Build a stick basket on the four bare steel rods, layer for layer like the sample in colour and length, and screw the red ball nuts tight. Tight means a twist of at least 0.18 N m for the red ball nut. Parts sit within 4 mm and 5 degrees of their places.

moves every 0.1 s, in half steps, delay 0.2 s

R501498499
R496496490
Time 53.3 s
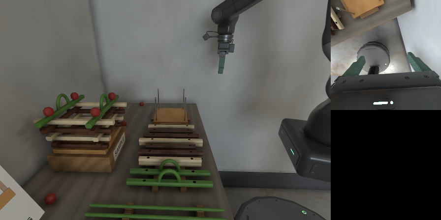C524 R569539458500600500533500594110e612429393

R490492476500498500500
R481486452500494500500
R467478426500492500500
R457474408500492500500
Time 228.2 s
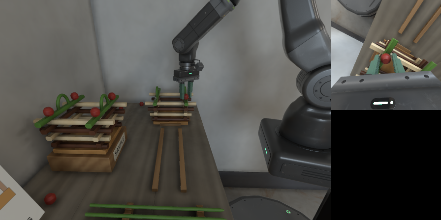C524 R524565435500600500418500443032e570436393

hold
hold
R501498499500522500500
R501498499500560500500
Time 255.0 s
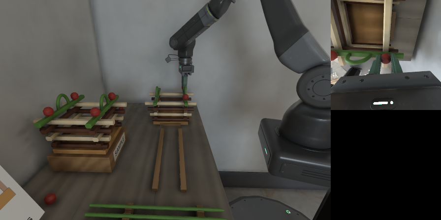C524 R526564470500600500502500600024e567445413

R501500496500612500500
R501500496500612500500
R501500496500612500500
R501500496500612500500
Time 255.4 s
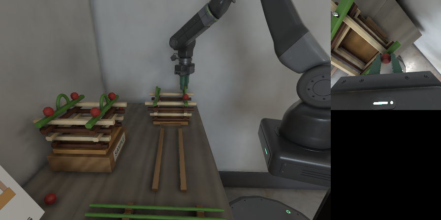C524 R526564470500600500577500564024e567445413

R501500496500614500500
R501500496500614500500
R501500496500612500500
R501500496500612500500
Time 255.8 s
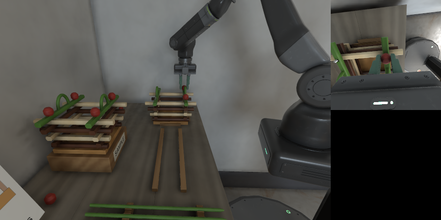C524 R526564470500600500599500483024e567445412

R501498496500612500500
R501498496499612501500
R501498496499612501500
R501498496500610500500
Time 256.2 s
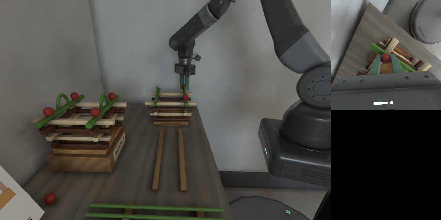C524 R526564470500600500552500414024e567445412

R500498497500598500500
R500498497500580500500
R500498497500546500500
R500498497500516500500
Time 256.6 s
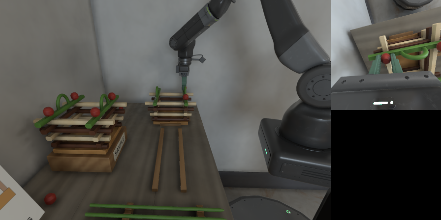C524 R526564470500600500474500404024e567445413

hold
hold
R500498497500500500514
R500498497500500500508
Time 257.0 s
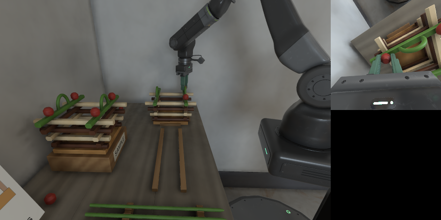C524 R526564470500600500454500411024e567445413

hold
hold
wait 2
R503498497500492500500
R503498497500460500500
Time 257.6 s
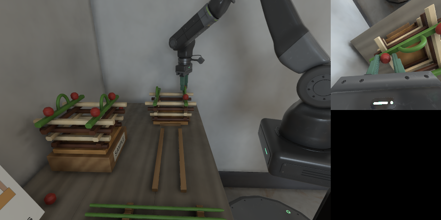C524 R526564470500600500454500411032e567445412

R501498499500426500500
R501498499500404500500
R501498499500392500500
R501498499500388500500
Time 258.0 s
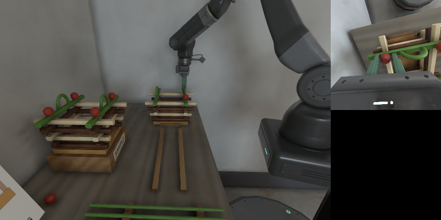C524 R526564470500600500492500400032e567445412

R501498499500388500500
R501498499500388500500
R501498499500388500500
R501498499500388500500
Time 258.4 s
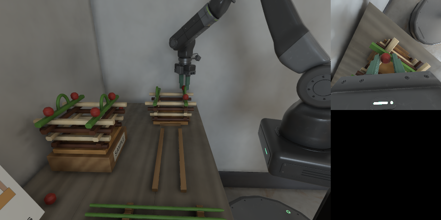C524 R526564470500600500570500429032e567445412

R503498497500388500500
R501498496500388500500
R500498497500388500500
R501498499500390500500
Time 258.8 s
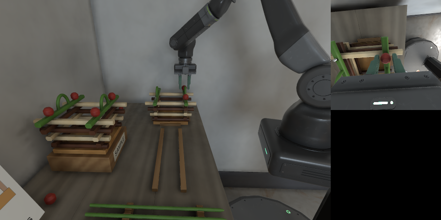C524 R526564470500600500600500507032e567445412

R501498499500390500500
R501498499500388500500
R501498499500388500500
R501500499500388500500
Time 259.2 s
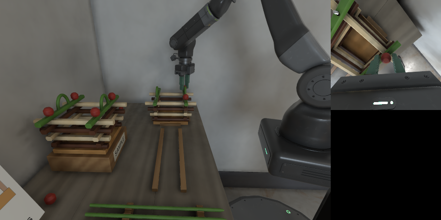C524 R526564470500600500560500580032e567445412

R500500497501388499500
R500498497501388499500
R501498499500388500500
R501498499500388500500
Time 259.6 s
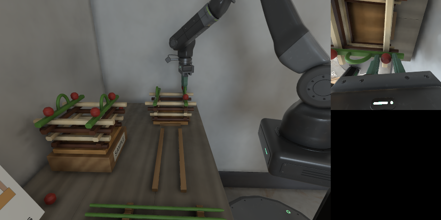C524 R526564470500600500478500598032e567445413

R501498499500388500500
R501498499500388500500
R501498499500390500500
R501498499500390500500
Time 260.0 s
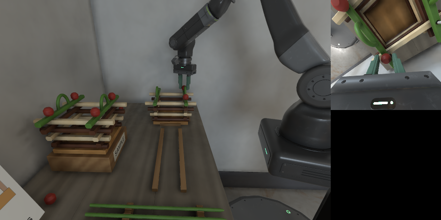C524 R526564470501600500411500546032e567445412

R500498497499390501500
R501498499499402501500
R503500497501420501481
R503500497501454501500
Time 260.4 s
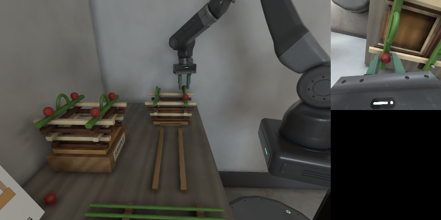C524 R526564470500600500406500465032e567445413

R500498497
hold
R501498499500500500500
hold
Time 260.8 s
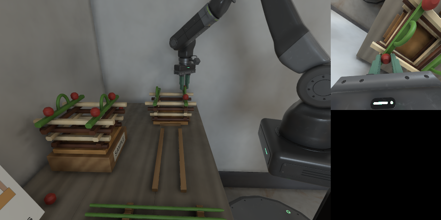C524 R526564470500600500420500440025e567445412

R501498499500506500500
R500498497500540500500
R500498497500576500500
R501498499500598500500
R501498499500608500500
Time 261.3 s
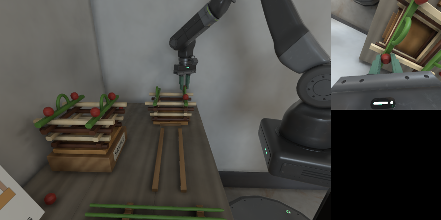C524 R526564470500600500409500458025e567445412

R501498499500610500500
R501498499500610500500
R501498499500612500500
R503498497500612500500
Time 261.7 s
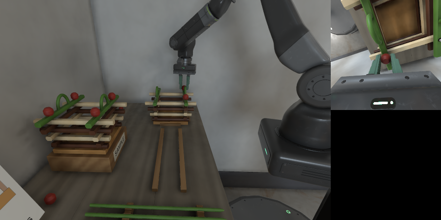C524 R526564470500600500408500538025e567445412

R503498497500612500500
R503498497500612500500
R503498497500612500500
R503498497500612500500
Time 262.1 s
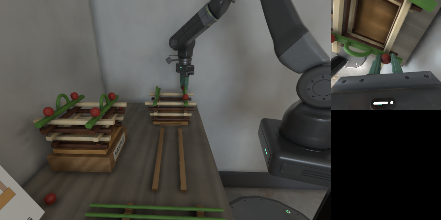C524 R526564470500600500469500595025e567445412

R503498497500612500500
R504498496500612500500
R504498496500612500500
R503498494500612500500
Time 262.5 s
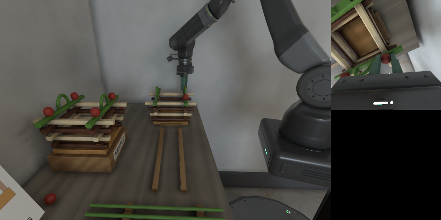C524 R526564470500600500552500585025e567445413

R503498494499612501500
R503498494499612501500
R501498496499612501500
R501498496497612500500
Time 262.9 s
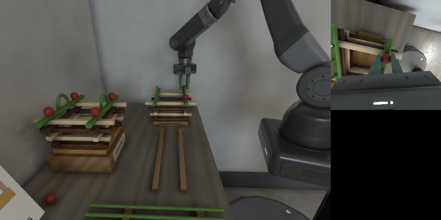C524 R526564470500600501599500516025e567445412

R501498496499612501500
R501498496500612500500
R501498496500610500500
R501498496500610500500
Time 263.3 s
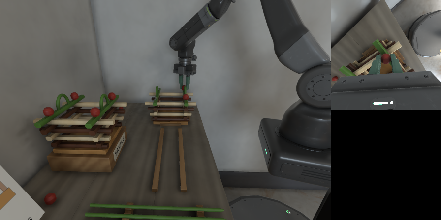C524 R526565470500600500576500435024e567445413

R501498496500612500500
R500498497500610500500
R500498497500598500500
R500498497500580500500
